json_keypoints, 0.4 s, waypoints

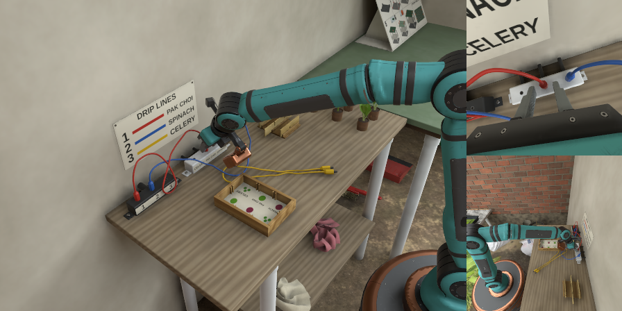R 767 387 64, 56 7 -82, 13 -99 0, 34. Camera -143 924 863, 64 -45 -63, -60 -80 -4
{"arm": {"points": [699.7, 378.6, 162.9, 763.7, 413.8, 63.9, 770.5, 359.9, 64.0]}}

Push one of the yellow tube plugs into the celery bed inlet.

{"arm": {"points": [660.6, 377.0, 217.9, 721.0, 388.6, 111.3, 706.2, 336.2, 111.1]}}
